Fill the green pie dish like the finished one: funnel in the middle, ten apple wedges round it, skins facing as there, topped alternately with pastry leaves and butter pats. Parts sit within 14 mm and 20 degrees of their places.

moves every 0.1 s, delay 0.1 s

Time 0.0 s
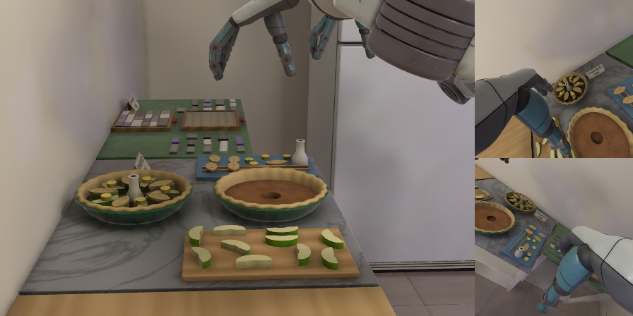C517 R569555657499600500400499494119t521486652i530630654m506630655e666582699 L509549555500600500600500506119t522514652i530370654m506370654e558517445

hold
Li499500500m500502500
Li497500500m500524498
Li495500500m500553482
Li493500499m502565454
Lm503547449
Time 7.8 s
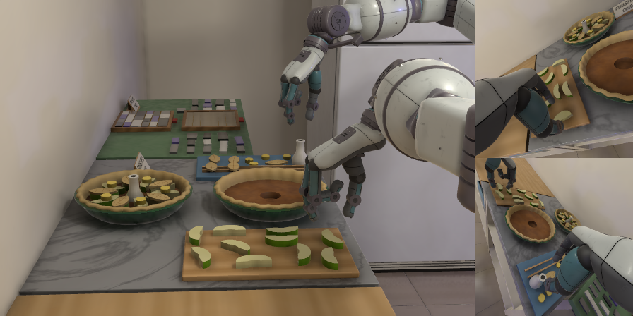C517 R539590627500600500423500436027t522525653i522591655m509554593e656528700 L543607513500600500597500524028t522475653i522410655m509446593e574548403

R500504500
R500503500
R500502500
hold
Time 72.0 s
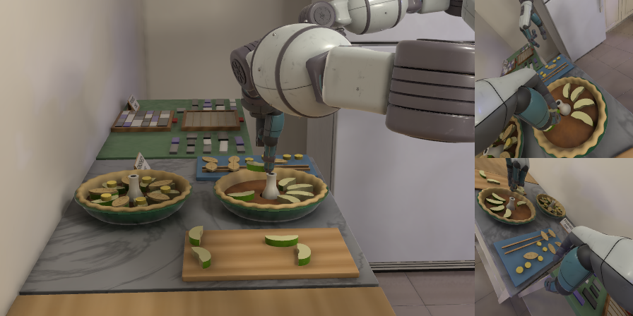C517 R532590655500600500416500446027t521525653i522591655m509555593e660520698 L515598562501600499485499401001t521457653i524427655m509445583e555541440

L490525532501522500500
L494523520500515501500
L497517510500508501500
L499508504
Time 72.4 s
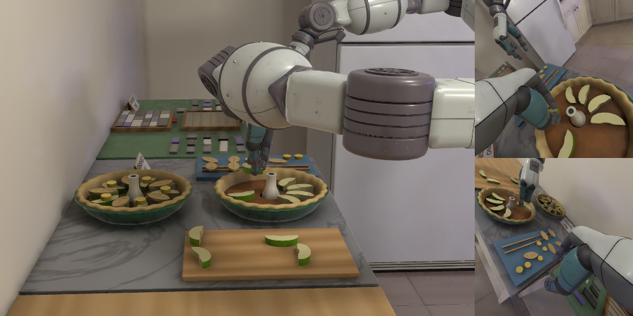C517 R532590655500600500416500446027t521525653i522591655m509555593e660520698 L511606573501600500459500409000t521457653i524427655m509445582e551549454

L500502501t501495499i501506499
Lt501496499i501505499m500500501
Lt501495499m500500502
L500501500m500500503
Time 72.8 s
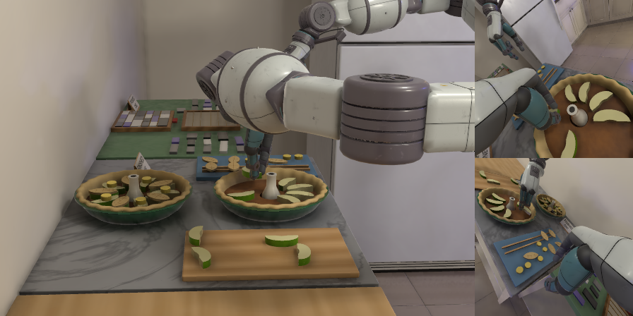C517 R532590655500600500416500446027t521525653i522591655m509555593e661520698 L511608575501600500456500410001t521457653i524427656m509445582e550550456

L500505500
L500510500500499500500
L501514500500497501500
L501515500500496501500e501503495
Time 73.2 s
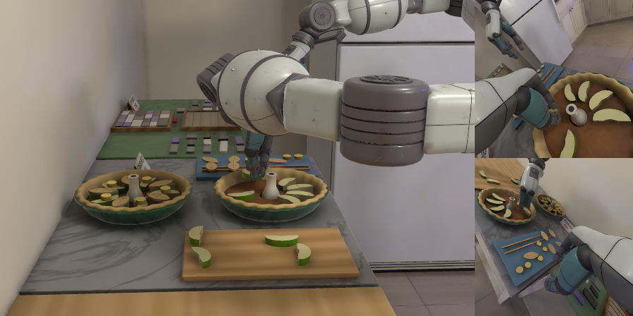C517 R532590655500600500416500446027t521525653i522591655m509555593e661520698 L511611575501600500457500410001t521457654i524427656m509445584e550552455

L501512500e501502496
L500508500500498500500e500502499
L500505500e500502499
L500502500
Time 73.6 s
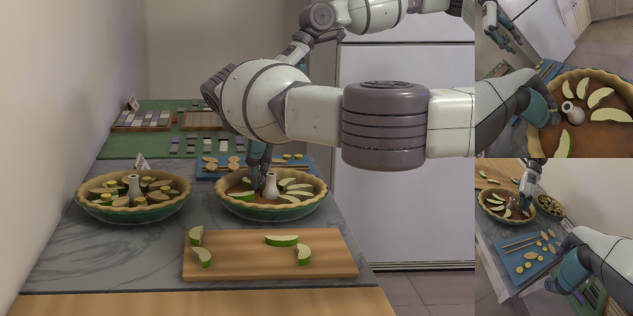C517 R532590655500600500416500446027t521525653i522591655m509555593e661520698 L511615575500600499461499408001t521457654i524427656m509445584e550553455

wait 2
Lt501494498
Lt501497499i500503499
L500500500t500500501i500501500
Lt500501500i500499500
Li500499500
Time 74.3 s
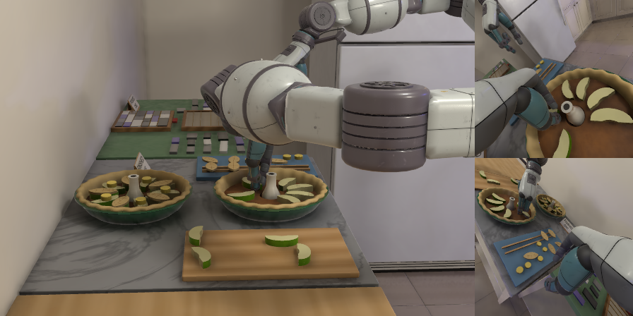C517 R532590655500600500416500446027t521525653i522591655m509555593e661520698 L511615575500600499461499408003t521459654i524426656m509445585e550552454

Lt500501500i500499500
Lt500501500i500498500
Lt500505500i499494500
Lt501507499i499491499m500500503
L500497500t500508499i498490499m500499504
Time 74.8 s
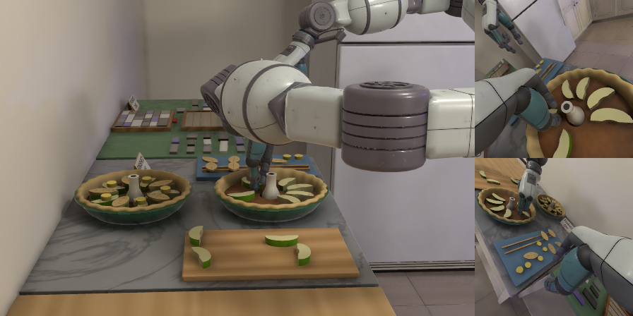C517 R532590655500600500416500446027t521525653i522591655m509555593e661520698 L511615575500600499461499408008t521462654i524423656m509445585e550553454

L500492500t500505500i499494500m500499504
L500484497t500502500i500498500m500500503
L501477492500499500500m500500502
L502473481500497500500i500501500m500500502e505483480
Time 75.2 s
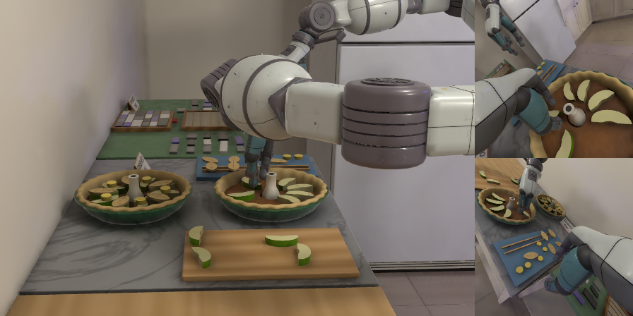C517 R532590655500600500416500446027t521525653i522591655m509555593e661520698 L512609574500600499461499408017t521468653i523415655m509445590e551550453

L502472469500495500500m500500502e509480468
L504476455500494500500e514483455
L505484443500492499500m500501502e521490442
L506494434500491499500e526495436
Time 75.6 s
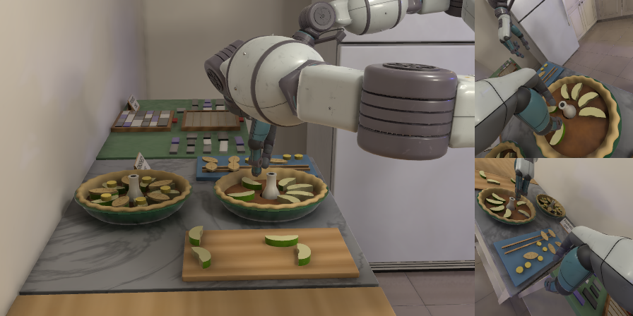C517 R532590655500600500416500446027t521525653i522591655m509555593e661520698 L513600557499600500469499405017t521468653i523416655m509445592e556543436

L506503430500490499500e530500435
L507510430500490499500e532503439
L507514431500490499500e535505442
L506516438500491500500e534506450
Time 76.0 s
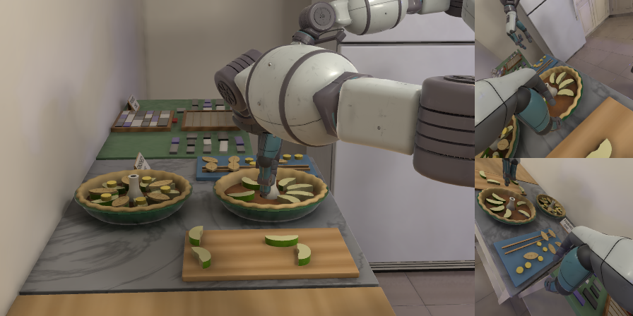C517 R532590655500600500416500446027t521525653i522591655m509555593e661520698 L515603529500600500483500402017t521468653i523416655m509446593e569544411

L505518447500493500500e529508461
L504518461499495500500
L502516475499496499500
L501511487
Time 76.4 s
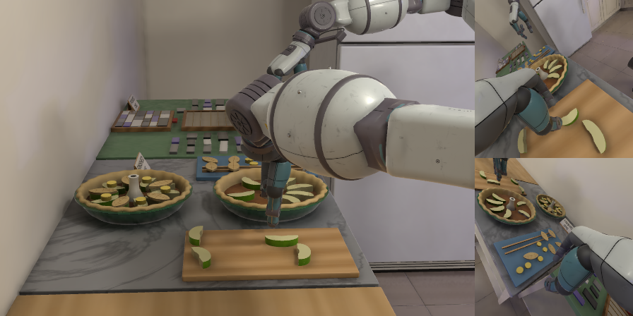C517 R532590655500600500416500446027t521525653i522591655m509555593e661520698 L517609513499600500490500400017t521468653i523416655m509446593e578547399

L500505495
hold
hold
L501505500
L501510500
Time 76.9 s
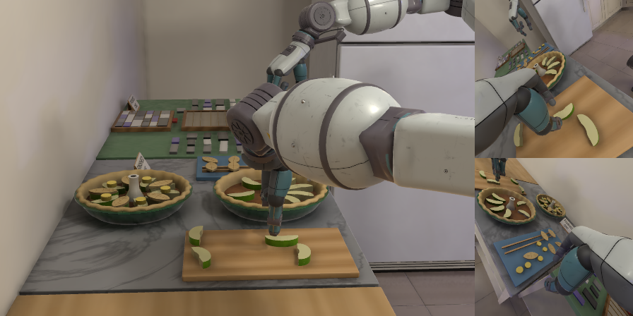C517 R532590655500600500416500446027t521525653i522591655m509555593e661520698 L517611511500600500492500400017t521468653i523416655m509446593e579548397

L501514500500499500500
L501514500e500504500
L501513500e500503500
L500509500e500502500
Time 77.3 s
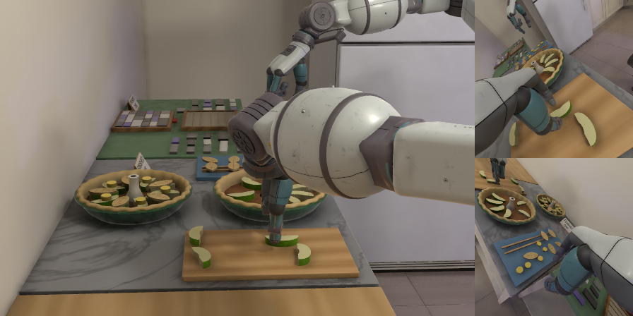C517 R532590655500600500416500446027t521525653i522591655m509555593e661520698 L517616511500600500492500400017t521468653i523416655m509446593e579550397

L500505500
hold
hold
Lt500497500i500505500
Lt500496500i500506500
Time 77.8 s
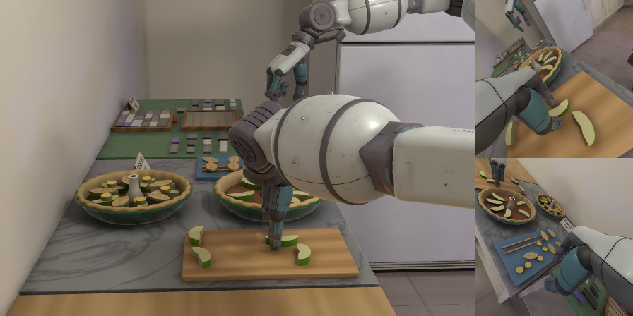C517 R532590655500600500416500446027t521525653i522591655m509555593e661520698 L517618511500600500492500400017t521468653i523416655m509446593e579551397

L501500500t500496500i501507499
Lt500496500i501507499
Lt500497500i501505500
Lt500501500i500499500
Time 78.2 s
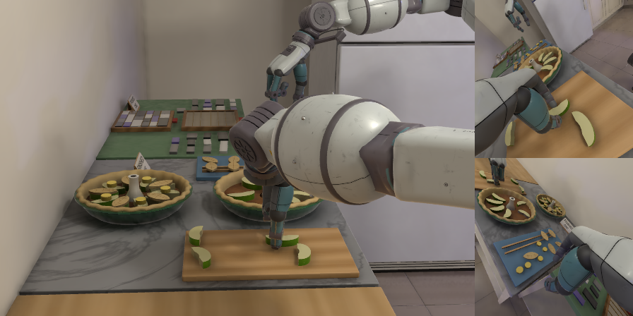C517 R532590655500600500416500446027t521525653i522591655m509555593e661520698 L518618511500600500492500400008t521463653i524424655m509446593e580551397

Lt500497499i500502499m500500499
L499499500t500495498i500504498m500501496
L499495500
L500491501t501495499i501505499m500500496
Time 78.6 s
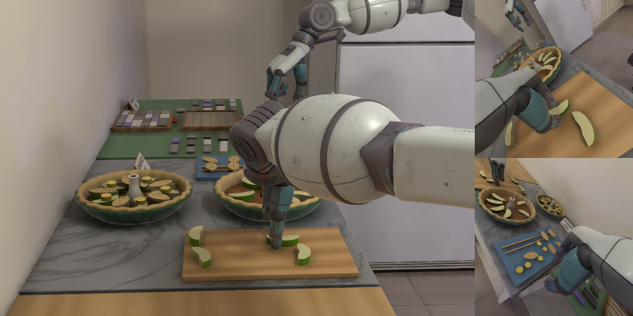C517 R532590655500600500416500446027t521525653i522591655m509555593e661520698 L517618511500600500492500400007t521463653i524424654m509446590e579551397

L499486505500501500500m500500496
L497483511500502500500m500500496
L492480523500503500500m500500496e484490519
L488481535500505500500e477491528
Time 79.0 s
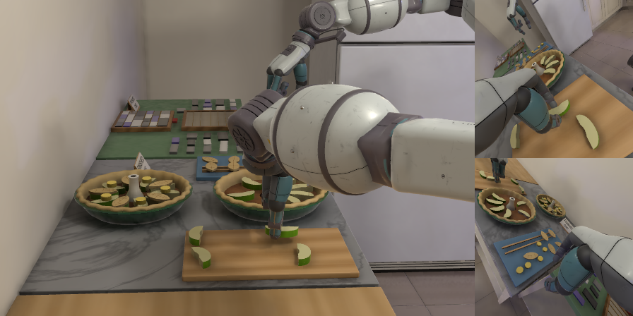C517 R532590655500600500416500446027t521525653i522591655m509555593e660520698 L517612513500600500491500400007t521462653i524424655m509446585e577548400

L485484549500507500500m500500497e469492541
L482488559500508500500e465497551
L480491565500508501500m500499498e464498559
L480496566500509500500e465502565
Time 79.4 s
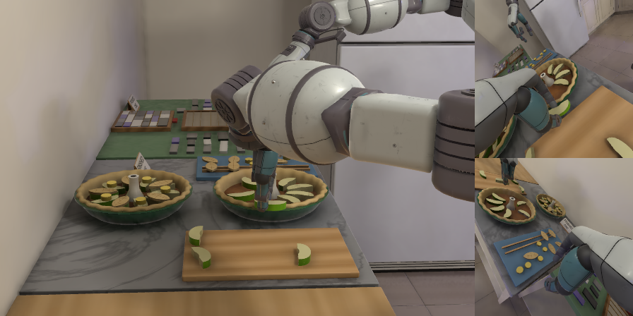C517 R532590655500600500416500447027t521525653i522591655m509555593e660520698 L510606534500600500481500402007t521462653i524424655m509446582e563546420

L479499565500509501500e469503567
L480503562500508501500e474506566
L483504554500507501500e481506558
L487505544501506501500e486506549
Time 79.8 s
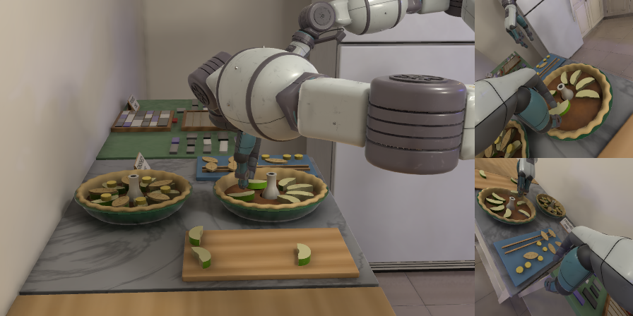C517 R532590655500600500416500446027t521525653i522591655m509555593e660520698 L503606559500600499470500405007t521462653i524424655m509445581e552548446

L491504529501504501500
L494503518500502501500
L497502507
hold
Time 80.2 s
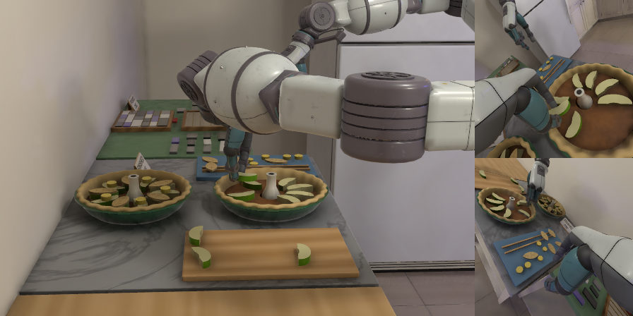C517 R532590655500600500416500446027t521525653i522591655m509555593e661520698 L499607571500600500465500406007t521462653i524424655m509445581e550550457

hold
L500500500
L500500500501500500500
hold
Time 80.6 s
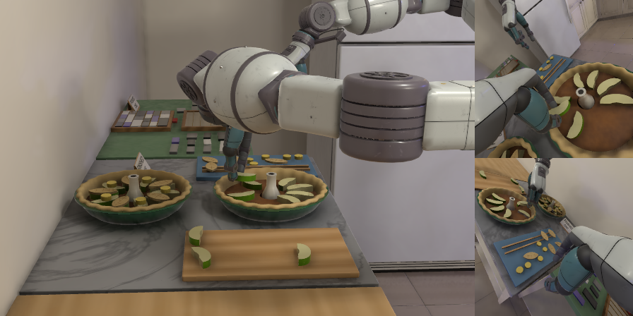C517 R532590655500600500416500446027t521525653i522591655m509555593e661520698 L499607571500600500465499406007t521462653i524424655m509445581e550550456

hold
L500506500
L500512500500499500500
L500517500500497500500
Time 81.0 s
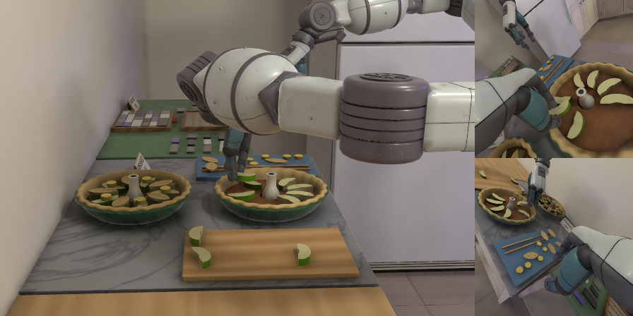C517 R532590655500600500416500446027t521525653i522591655m509555593e661520698 L499609571500600500465500406007t521462653i524424655m509445581e550551456

L499517500500496500500e501504496
L500514500500496500500
L500508500
L500504499
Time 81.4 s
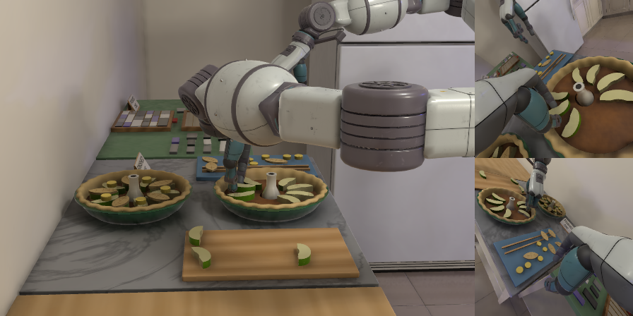C517 R532590655500600500416500446027t521525653i522591655m509555593e661520698 L499615571500600500469500405007t521462653i524424655m509445581e550553455

hold
hold
L500501500
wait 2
L500500500t501497499i500503499
Lt500499500i500501500
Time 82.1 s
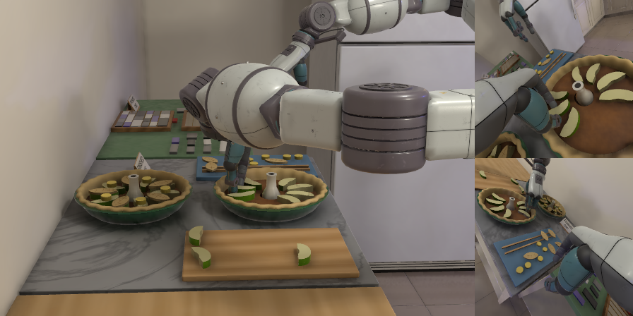C517 R532590655500600500416500446027t521525653i522591655m509555593e661520698 L499615571500600500470500405008t522463653i524424655m509445581e550553455

Lt500501500i500499500
hold
Lt500501500i500499500
Lt500501500i500499500
Lt500503500i499497500
L500499500t500504500i499495500
L500494500t500502500i499496500
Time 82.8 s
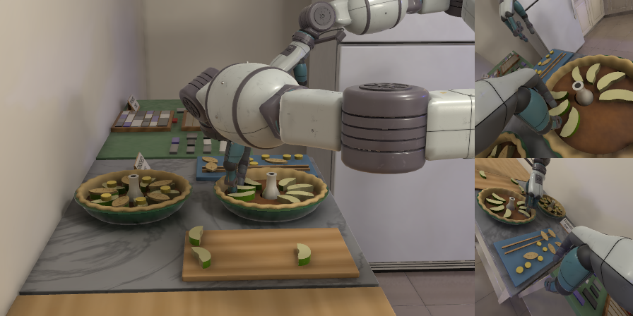C517 R532590655500600500416500446027t521525653i522591655m509555593e661520698 L499615571500600500470500405012t521466653i523421655m509445581e550553455

L500489500500499500500i500497500m500500502
L502486496500497500500i500498500m500499504
L504486489500493499500m500500505
L508487478500487499500t500501500m500499505e509482466
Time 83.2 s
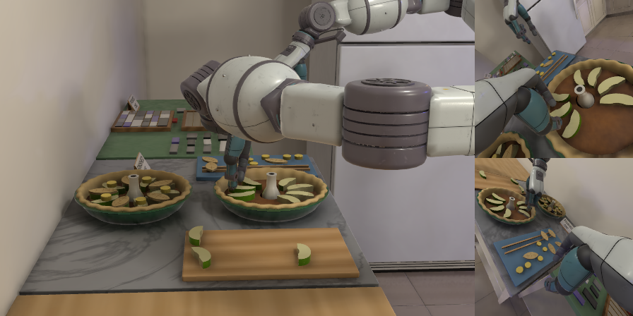C517 R532590655500600500416500446027t521525653i522591655m509555593e661520698 L500611570500600500472500404016t521467653i523417655m509445584e551551454

L512489468500480500500m500499504
L517492456499472500500m500500503
L521495448500467500500m500500503e531463432
L522497445501465500500e536457435
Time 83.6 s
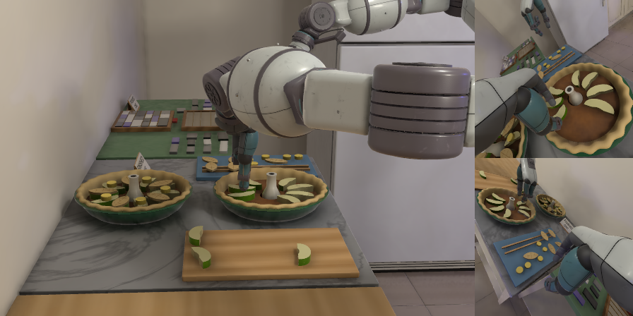C517 R532590655500600500416500446027t521525653i522591655m509555593e661520698 L506607553500600499509499400017t521468653i523417655m509445590e559539429

L523497446501465500500m500500502e538456445
L522499448500466499500e538458454
L521501450500467499500m500501501e536473458
L520503449500467499500m500501501e534501455
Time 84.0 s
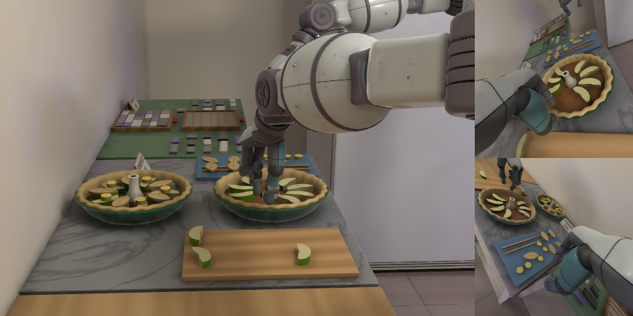C517 R532590655500600500416500446027t521525653i522591655m509555593e661520698 L513607534500600500549500413017t521468653i523417655m509445591e571525413

L521505446499465499500m500501501e534522451
L521505442499463500500e535519456
L522505442499462500500e535511462
L521505447499465500500e530506472
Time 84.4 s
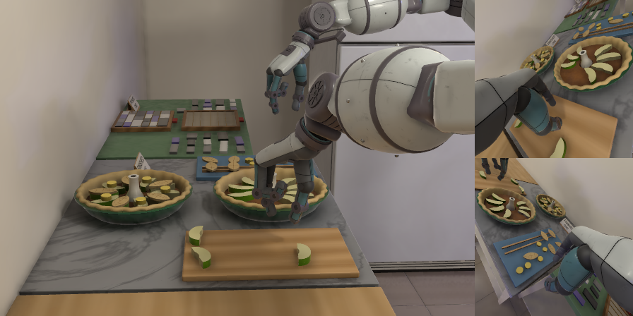C517 R532590655500600500416500446027t521525653i522591655m509555593e661520698 L522608512500600501584501446016t521468653i523417655m509446593e585529394

L517505456499470500500e523505480
L512505466498478500500
L508506477498485499500
L504504487498491499500
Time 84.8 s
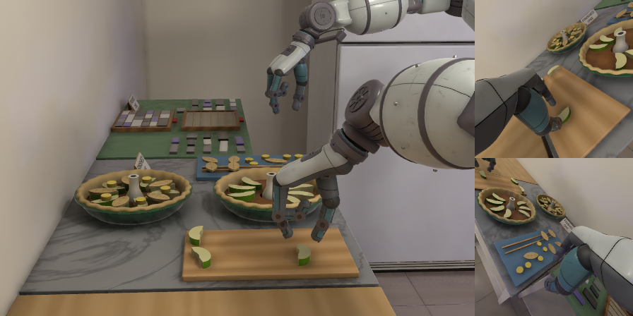C517 R532590655500600500416500446027t521525653i522591655m509555593e661520698 L529610494499600501598501483016t521468653i523417655m509446593e597532383

L501502495499496499500
L500501499
hold
hold
L500505500
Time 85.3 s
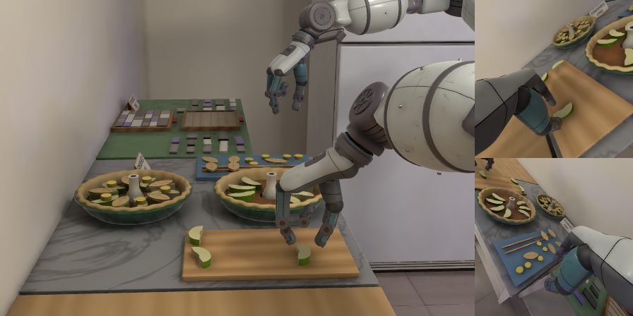C517 R532590655500600500416500446027t521525653i522591655m509555593e661520698 L529611493500600500599500486016t521468653i523417655m509446593e597532383

L500510501
L500515501
L499515501499500500500e495505502
L499513500e496503502
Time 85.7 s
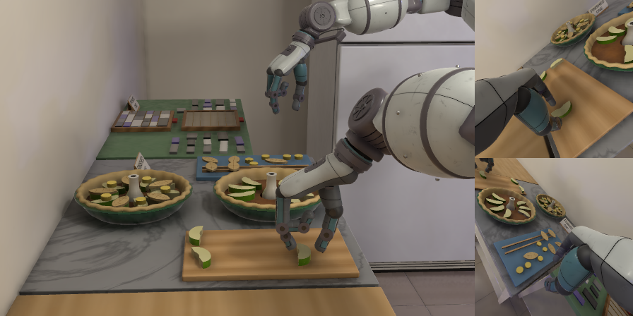C517 R532590655500600500416500446027t521525653i522591655m509555593e661520698 L529615493500600500599500486016t521468653i523417655m509446593e596535383

L499509500e497501502
L500505500
hold
Li499499500
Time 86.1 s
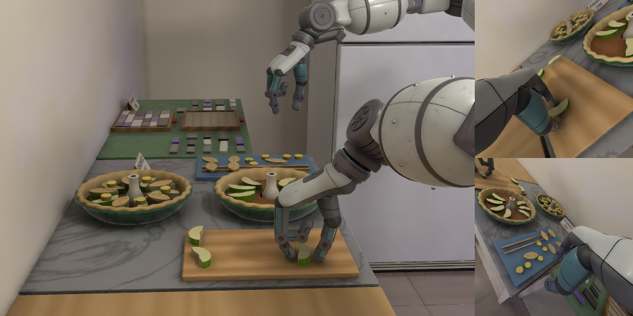C517 R532590655500600500416500446027t521525653i522591655m509555593e661520698 L529618493500600499599500486016t521468653i523417655m509446593e595535384

hold
hold
L500501500t500498500i500503500
Lt500496500i500504500
L500501501
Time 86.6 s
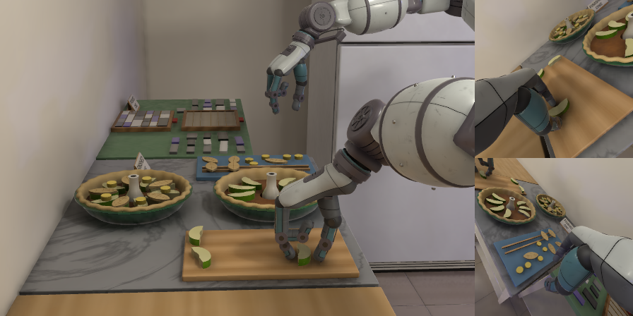C517 R532590655500600500416500446027t521525653i522591655m509555593e661520698 L529618493500600499599500486014t521466653i523418655m509446592e595535384

Lt500497500i500505500
Lt500497500i500505500
Li501505500
Lt500497501i501506500
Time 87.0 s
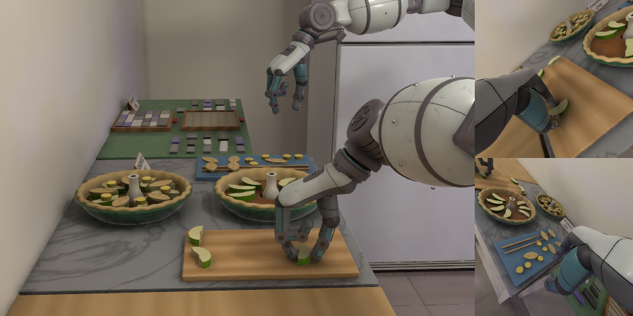C517 R532590655500600500416500446027t521525653i522591655m509555593e661520698 L529618494500600499599500486009t521463653i523422655m509446592e595535384

L501500500i501506500
L501497500t500499500i500504499
L500493501t501495498i501506498m500500497
L498488506m500501496
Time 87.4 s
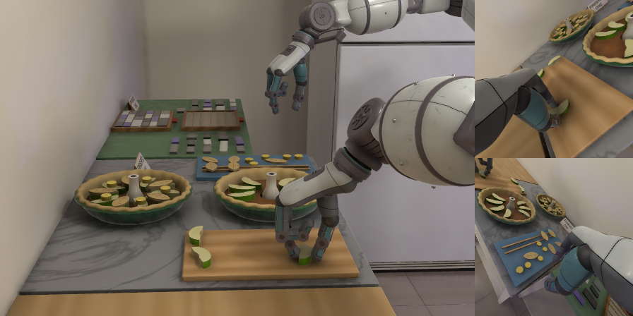C517 R532590655500600500416500446027t521525653i522591655m509555593e661520698 L529617494500600499599500486008t521463654i524424655m509446592e595535384

L497485513500499500500t501491498i501507498m500500496
L495483526m500500496e479488521
L492484539500498500500t501493499m500500496e468484533
L489485554500498500500m500500496e457485547
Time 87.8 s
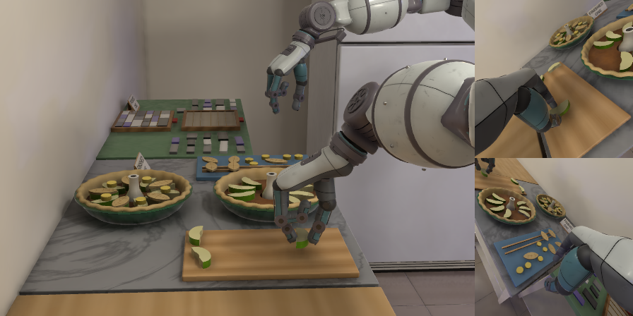C517 R532590655500600500416500446027t521525653i522591655m509555593e661520698 L527611503500600500599500488006t521462653i524424655m509446586e588530391

L487487565500497500500e452485556
L486491570500497500500m500500497e451490564
L486495569500496500500e456491565
L489499560m500499497e465496558
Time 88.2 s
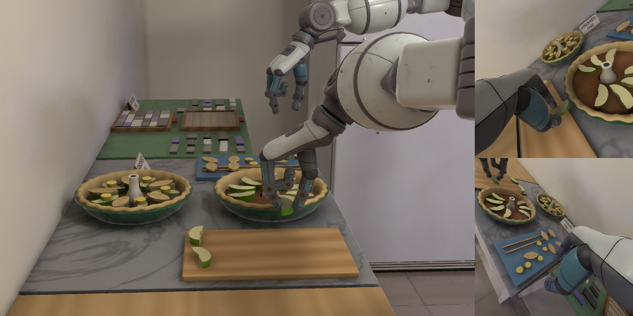C517 R532590655500600500416500446027t521525653i522591655m509555593e660520698 L522607529501600499600499492007t521462654i524424655m509446582e569526416

L491500548500498501500e474499548
L494503532e483504533
L496503519501499501500e490504521
L498504508e496502509
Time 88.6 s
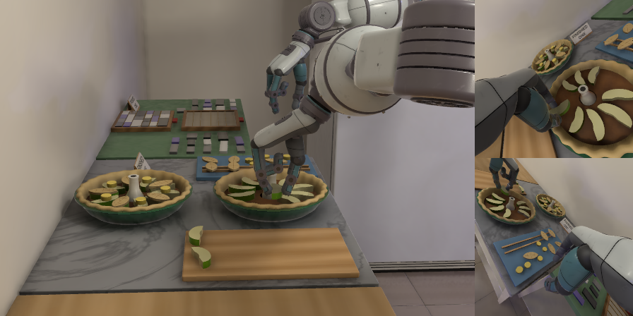C517 R532590655500600500416500446027t521525653i522591655m509555593e661520698 L519607544501600499600499494007t521462654i524424655m509445581e562525430

L499500503e499500503
hold
hold
hold
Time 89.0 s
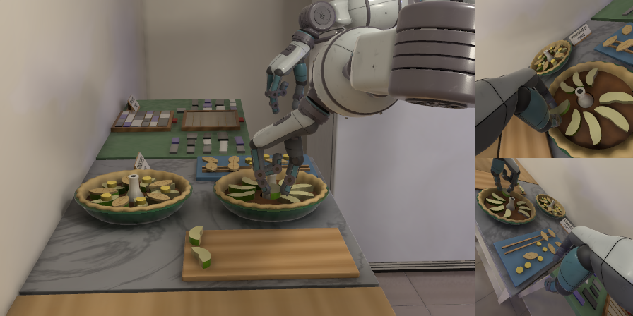C517 R532590655500600500416500446027t521525653i522591655m509555593e661520698 L519608545500600500600500495007t521462654i524424655m509445581e561526432

hold
L500505500500499500500
L500511500500498500500
L499515500500497500500
L498515500500497500500
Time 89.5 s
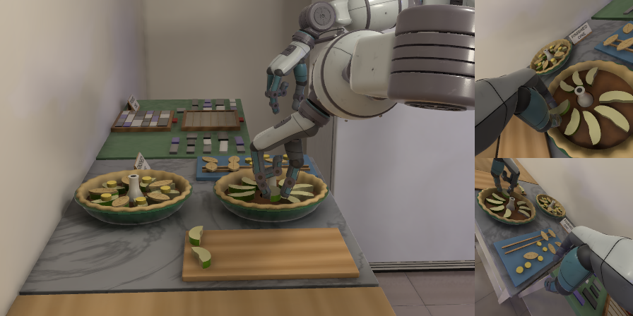C517 R532590655500600500416500446027t521525653i522591655m509555593e661520698 L519610545500600500600500496007t521462654i524424655m509445581e560527432

L498513500500497500500
L499510500
hold
hold
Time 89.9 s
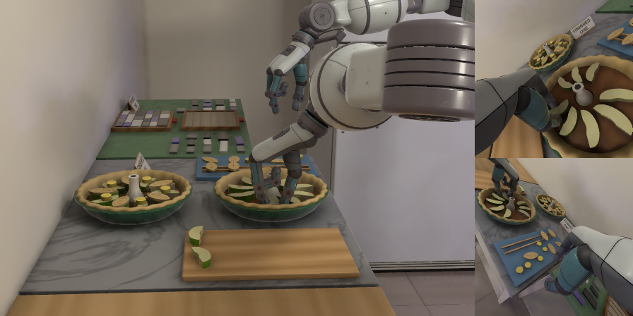C517 R532590655500600500416500446027t521525653i522591655m509555593e661520698 L518615545500600500600500500007t521462654i524425655m509445581e559531433

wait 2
Lt501496499i501503499
L500500500t500499500i500499500
Lt500501500
hold
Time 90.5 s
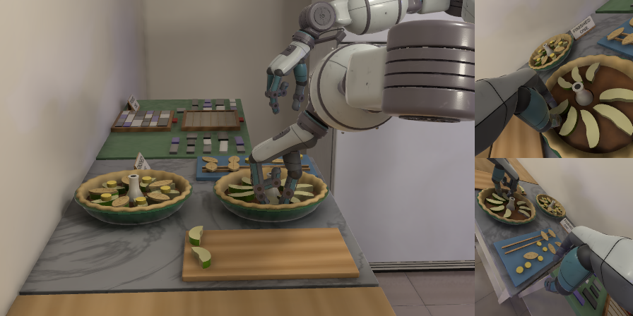C517 R532590655500600500416500446027t521525653i522591655m509555593e661520698 L518615545500600500600500500008t521462654i524423655m509445581e559531433

Lt500501500i500499500
Lt500502500
Lt500505500i499495500m500500501
L500499500t500506500i498492500m500502504
L500495500t500503499i498492499m500503506e501495501
